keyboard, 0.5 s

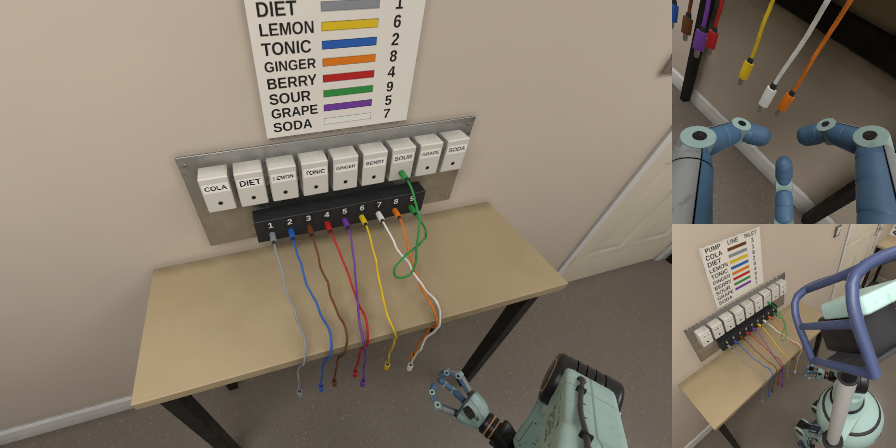R 299 972 348, -65 8 75, 75 -2 66, 31, tips 0 -23 133, 20 11 133, -20 12 133. Base. Camera 1515, 0 69 72, 100 0 0

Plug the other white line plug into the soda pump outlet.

> a16 f14 s7 i3 j2
